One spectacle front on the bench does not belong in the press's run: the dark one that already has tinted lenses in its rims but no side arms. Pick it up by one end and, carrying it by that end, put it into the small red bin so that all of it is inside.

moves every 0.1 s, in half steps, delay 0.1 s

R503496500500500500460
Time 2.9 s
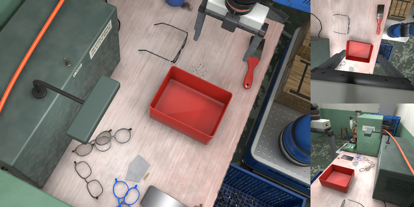C567 R555698377500600501590500457128

R493504495499502501460
R479516486498504504460
R457534471497506508500
R437550458495510513460
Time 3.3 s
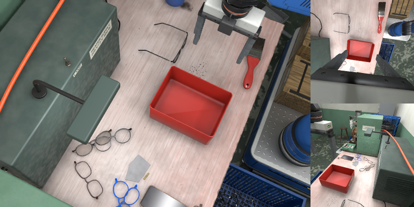C567 R554699375499600500590501456113

R417564445491516517460
R406574439488520519460
R401576433485524525469
R398578433483526526500
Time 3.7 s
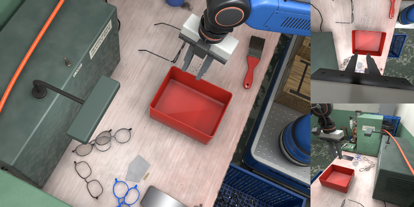C567 R535714364488599495584508446019

R400574435480528529500
R397576435478528529500
R397572435478526529500
R395572436476526527500
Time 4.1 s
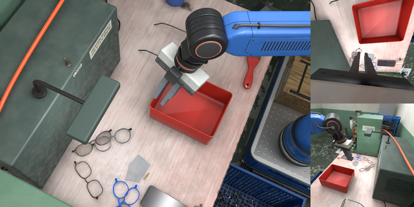C567 R515731351469594487570513430016

R394570437478524526500
R394572440476522524500
R392570442479518522500
R391566446479516519500
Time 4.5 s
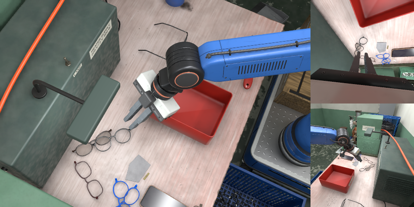C567 R493746338452585480556512418016

R388562448485512514500
R386560453
R394550461
R406536475
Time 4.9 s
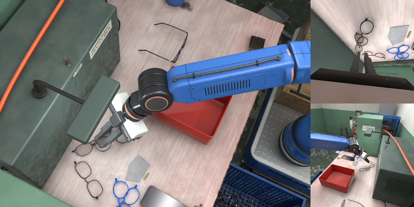C567 R473758329445580477550509414016

R427518488
R444508495
R465500500
hold
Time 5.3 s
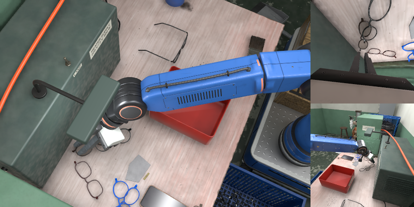C567 R456764325445580477550509414016

hold
hold
hold
hold
hold
